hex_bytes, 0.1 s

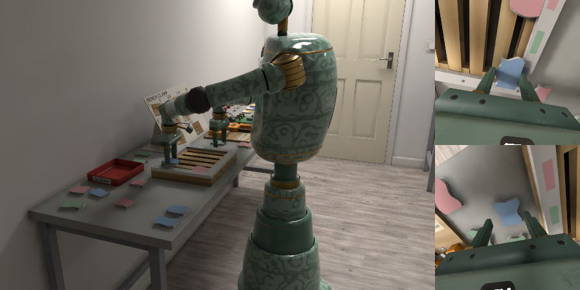R 3 655 1900, 1 100 2, -53 2 -85, 67. L -203 634 1633, -1 100 0, -36 0 -93, 50. Base. Camera 708, 0 33 94, 100 1 0

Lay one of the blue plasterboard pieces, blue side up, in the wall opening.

7F980885A8008008006528007FD814800800800A39800800800
